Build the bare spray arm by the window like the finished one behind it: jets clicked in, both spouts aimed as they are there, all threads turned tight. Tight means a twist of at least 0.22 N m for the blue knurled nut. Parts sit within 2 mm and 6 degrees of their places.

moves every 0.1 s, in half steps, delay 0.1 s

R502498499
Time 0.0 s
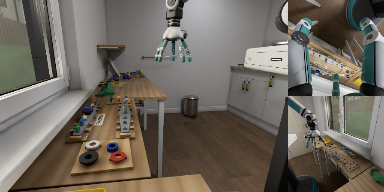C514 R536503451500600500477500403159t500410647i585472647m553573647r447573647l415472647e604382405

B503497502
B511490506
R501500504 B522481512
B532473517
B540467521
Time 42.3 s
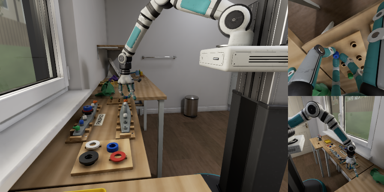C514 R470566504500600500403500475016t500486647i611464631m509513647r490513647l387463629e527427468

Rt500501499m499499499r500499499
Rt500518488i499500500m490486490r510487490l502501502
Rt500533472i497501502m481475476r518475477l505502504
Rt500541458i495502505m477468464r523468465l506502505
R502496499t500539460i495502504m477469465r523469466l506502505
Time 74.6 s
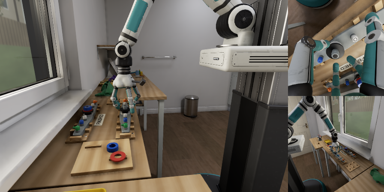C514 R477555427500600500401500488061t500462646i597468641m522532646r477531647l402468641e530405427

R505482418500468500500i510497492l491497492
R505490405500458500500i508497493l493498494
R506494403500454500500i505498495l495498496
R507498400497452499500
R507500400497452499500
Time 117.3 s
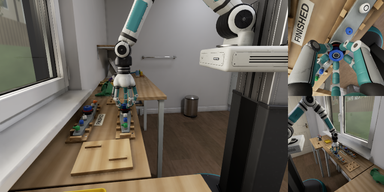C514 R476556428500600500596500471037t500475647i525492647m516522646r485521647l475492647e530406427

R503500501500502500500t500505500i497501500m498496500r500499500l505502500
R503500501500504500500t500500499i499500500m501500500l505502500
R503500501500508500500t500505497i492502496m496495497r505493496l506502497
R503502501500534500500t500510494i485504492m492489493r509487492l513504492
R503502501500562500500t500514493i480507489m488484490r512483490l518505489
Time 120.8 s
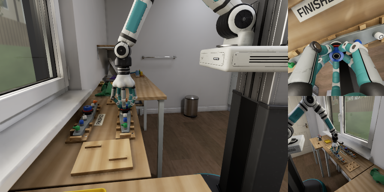C514 R476557428500600499595500531031t500478646i522493647m514519646r486519646l480493646e529407428

hold
hold
R503498503500500500500t500511495i483505491m489489493r511489493l515503492
R503496503t500504498i493502497m495495497r505495497l506501497
R503496501500494500500t500499500i500500501m501500500r501500500l499500500
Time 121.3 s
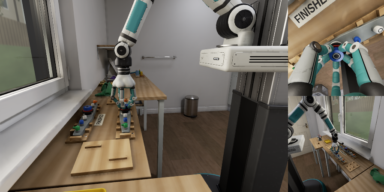C514 R476557428500600500598500522031t500478646i522493647m514520646r486519646l479493646e529407428

R503496501500484500500i501500500r500501500
R503496501500466500500m501501500r500501500
R503498501500446500500t500500499i501500499l500500499
R503498501500424500500t500498499i502499499m501502499r500502499l498500499
R503498501500406500500t500495499i504498499m502503499r498504499l496499499
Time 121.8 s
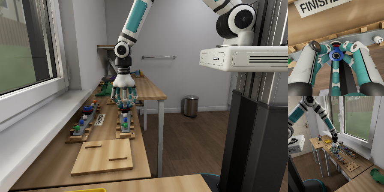C514 R476557428500600500585500552035t500476646i525493647m515521646r485520647l477492646e529407428

R501498502500400500500t500495500i503498500m502503500l496499500
R501498502500400500500i503499500r498502500
R503498501500400500500t500499501l498499501
R503498501500400500500m500500501
R501498502500400500500
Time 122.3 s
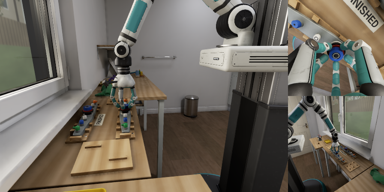C514 R476556428500600500506500600043t500471646i528491646m517524646r483524646l473491646e529407427

R501498502500398500500l499500500
R503500501500398500500
R503500501500400500500
R503498503500400500500
R503498503499400498500
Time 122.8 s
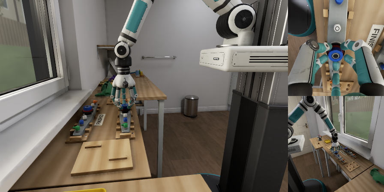C514 R476557428500600501427500569043t500471646i528491646m517524647r483524646l472491646e529407427

R501498502499400498500
R501498502500398500500
R503498501500398500500t500499500
R503498501500400500500
R503498501498400501500
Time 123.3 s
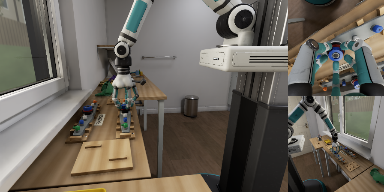C514 R476557428500600501405501469043t500471647i528491646m517524647r483524646l472491646e529407427

R503498501498400501500
R501498502500400500500
R501500502500398500500
R503500501500398500500
R503498501500408500500
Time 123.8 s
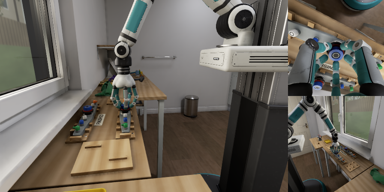C514 R476557428500600500472500404043t500470647i528491646m517524647r483524646l472491646e529407427

R503498501500444500500
R503498501501480502500
hold
hold
R501498502499504498500t500502500i499500500m499499500l501501500
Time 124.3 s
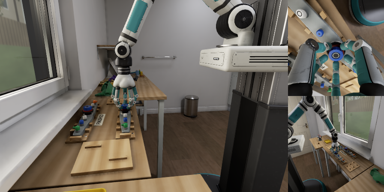C514 R476557428499600500507500400043t500470647i528491646m517524647r483524646l472491646e529406427

R501498502499508498500t500505500i496501500m497496500r502497500l504502500
R501498502500508500500
Rt500505500i495501500m497496500l505501500
R503498501498502501500t500505500i495501500m497496500r502497500l505501500
R503500501498502501500t500501500i495501500m497496500r502497501l505501500
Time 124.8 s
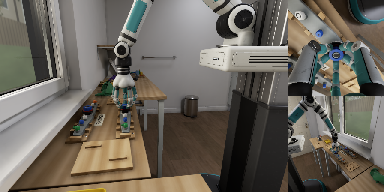C514 R476557428500600500503500400035t500475647i525492647m515520647r485521646l476492647e529407427

R503500501500504500500t500499500i501500500m500499500l501500500
R503500501500510500500i501500499r503496500l500500499
R501502502500534500500t500505498i494502497m496494497r503496498l507502497
R503502501500560500500t500512495i484505493m490487492r508489493l515505493
R503500501500582500500t500517492i476508488m485481487r511483488l522507488
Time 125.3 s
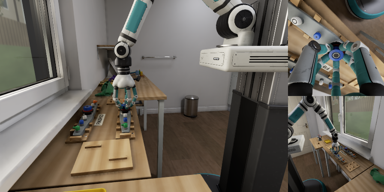C514 R476557428500600500489500401033t500475647i525492647m515519647r487519647l477493647e529407427

R503500501500594500500t500518491i476508487m485480486r512482487l523507487
R503500501500600500500
R503500501500602500500m486481487
R503500501500600500500r511482488
R503500501500600500500
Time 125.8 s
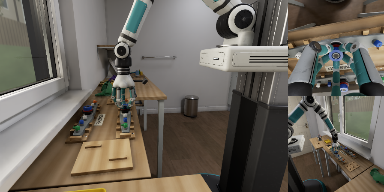C514 R476557428500600500411500454029t500477647i523493646m513518646r488518646l479493646e529407427

R501500502500600500500
R501500502501600502500
R503500501501602502500
R503500501498602501500
R501500502500600500500
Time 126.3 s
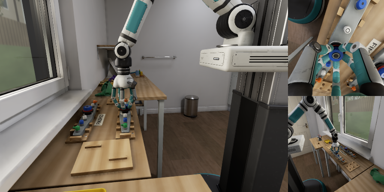C514 R476557428500600500412500547029t500477646i523493646m513518646r488518646l479493646e529407427

R501500502500590500500
R502500499500576500500
R503500501500562500500
R501500502500554500500r510482488
R501500502501552502500
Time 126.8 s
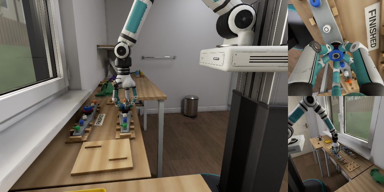C514 R476557428500600500467500594029t500477647i522492646m514517646r489519646l479494646e529407427

R501500502501550502500m484483487r508481488
R501500502500550500500
R501500502500552500500i478511487m482484487r506479489l523503488
R501500502500544500500i478512487m480485487r505479489l523502488
R501500502500530500500i478513487m479486487r504478489l523500488
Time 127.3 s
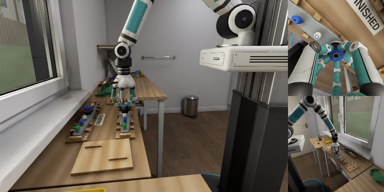C514 R477557428500600500513500599030t500477647i521490646m517515646r490520646l479497646e529407427

R501500502500522500500i480515487m479487487l524498487
R501500502500518500500i482516488m478488487r504477488l525496487
R501500502500518500500i482517488r504476488l526494487
R501500502500518500500
R501500502501518502500i483518487m477489487r503476487l527492486
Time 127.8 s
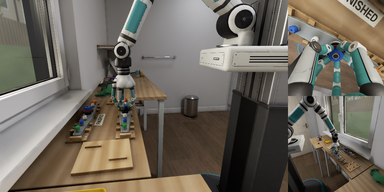C514 R476557428501600500531499595029t500477646i520489646m516515646r489520646l477498646e529407427

R501500502499520503500
R501500502498520501500i483520487m476490487r504477488l527491486
R501500502500520500500
R503498501500500500500i483519487m475490487l528489486
hold
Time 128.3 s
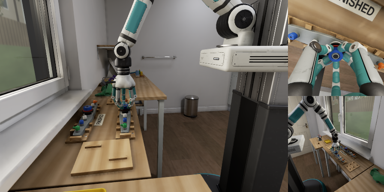C514 R476557428501600500544500590029t500477646i521492646m515516646r487518646l477497646e529407427

hold
Ri483516488m475490487r508479488l527495486
hold
Rt500515492i483510489m480488488r509482489l525500487
R503498501500500500500t500507497i493506496m492494496r503491496l511500495
R503496501501494502500t500499500i500499500m500499500r500499500l501500500
R503496501501492502500i501500500m500501500r499500500l500499500
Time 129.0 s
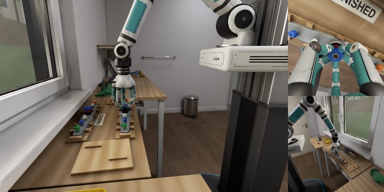C514 R476557428501600500539500592030t500477646i521494646m514516646r486518646l478493647e529407427

Rt500499500i501500500m500501500l500499500
R501496502498498501500m500501499r500500499l500499499
R501494502t500499499i501500499m500502499r499501499l499499499
R501486504t500495499i505498499m503506499r497505499l495498499
R503476501t500490499i509496500m505509500r495509500l491497499
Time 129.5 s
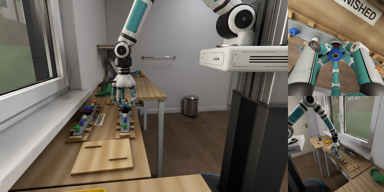C514 R476557428500600500534500594035t500474647i523493646m516518647r484520646l475492647e529407428

R505456502t500488500i511496501m506510501r494510501l489497500
R509434501t500490501i511496501m506510501r494509501l490497501
R518416502t500494500m504507500l493498500
R527408503
R536416506t500499500i502499500
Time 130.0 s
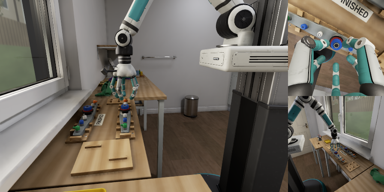C514 R478542428499600500535501594061t500461647i536489647m523530647r477531647l464488647e539397427

R541428507
R536446506
R527466503
R513484502
hold
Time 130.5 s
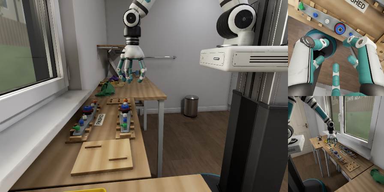C514 R487525429499600500534501594064t500460647i538488647m524532646r476532647l462488646e555386427

hold
hold
R503498503
hold
hold
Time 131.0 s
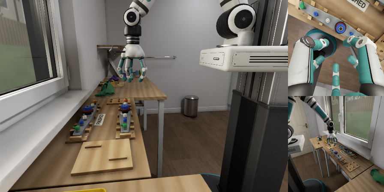C514 R487525430500600500535500594064t500460647i538488647m524532646r476532647l462488646e556386428

hold
hold
hold
hold
hold
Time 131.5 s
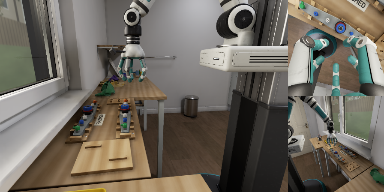C514 R488524430500600500535500594064t500460647i538488647m524532646r476532647l462488646e556386428

hold
hold
hold
hold
hold
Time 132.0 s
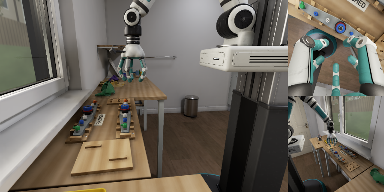C514 R488524430500600500535500594064t500460647i538488647m524532646r476532647l462488646e556386428

done
